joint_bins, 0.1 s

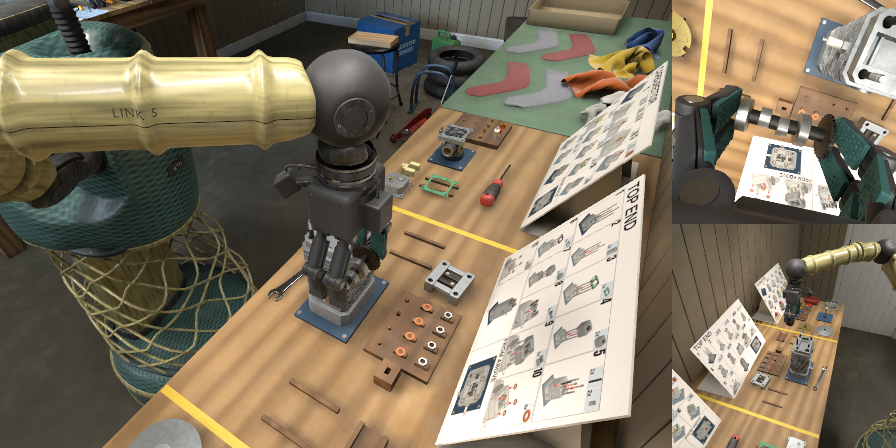R joints 143 42 42 93 -54 -83 46, 756 -330 251, 0 -1 -100, 24 97 -1, 86. Torso joints 464. Base. Camera 877 -678 655, -27 70 -66, 94 33 -4

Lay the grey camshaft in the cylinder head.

131 124 130 135 132 130 136 183 128 128 128 128
